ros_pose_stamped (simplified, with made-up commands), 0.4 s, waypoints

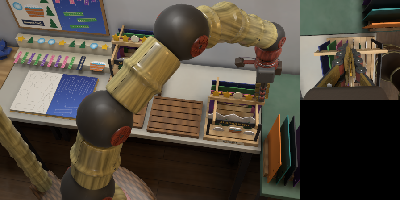R 686 -91 179, 6 -9 -99, -83 -55 0, 2. Base. Camera -62 -368 1172, 39 45 -81, 70 -71 -6
pose: {position: {x: 0.6864, y: -0.0915, z: 0.1791}, orientation: {x: 0.880, y: -0.472, z: 0.047, w: 0.023}}
gripper: {position: 0.0023}
base: {forward: 0.0000, left: 0.0000, turn_left: 0.000}

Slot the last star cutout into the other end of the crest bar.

pose: {position: {x: 0.6865, y: -0.0913, z: 0.1783}, orientation: {x: 0.880, y: -0.472, z: 0.047, w: 0.023}}
gripper: {position: 0.0173}
base: {forward: 0.0002, left: 0.0002, turn_left: 0.000}
